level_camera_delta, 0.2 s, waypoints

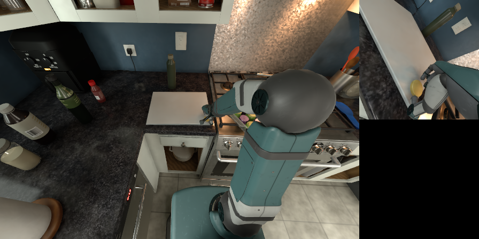R 168 609 517, 20 98 6, -27 0 96, 32, tips 16 14 108, 15 79 109, 6 44 74. Base. Head 0 50. Camera 1539, 0 77 64, 100 0 0

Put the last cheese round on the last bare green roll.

R500509500500500500499t500500500i500500500m500500500 B500500500
